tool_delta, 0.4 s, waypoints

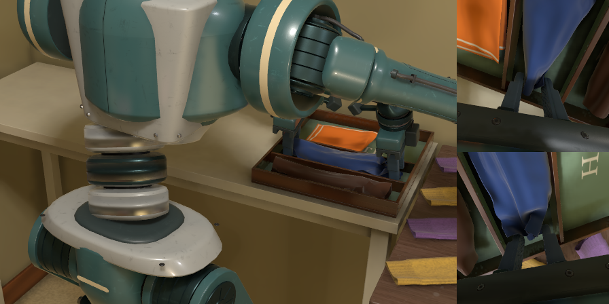R 352 686 1241, 19 96 19, 41 -25 87, 27. L 144 687 1342, 3 96 26, -42 25 -87, 27. Base. Camera 719, 0 46 89, 100 -1 0

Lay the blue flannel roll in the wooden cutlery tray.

R492502488507502500506 L491498487494502501506 B500500500
